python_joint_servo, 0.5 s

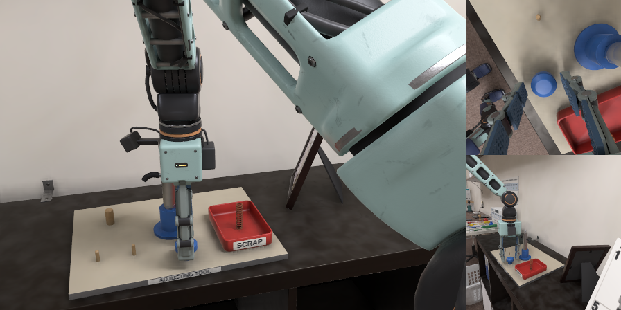R joints -37 48 -35 96 -145 -48 -95, 545 112 53, 0 1 -100, 99 -16 0, 55. Torso joints 321. Camera -97 190 466, 90 -22 -38, -25 -97 -1
arm.servo_j([-0.644, 0.829, -0.608, 1.676, -2.526, -0.831, -1.651])
arm.gripper.move(0.055)
torso.move(0.321)

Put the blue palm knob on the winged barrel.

arm.servo_j([-0.642, 0.850, -0.602, 1.670, -2.521, -0.819, -1.649])
arm.gripper.move(0.029)
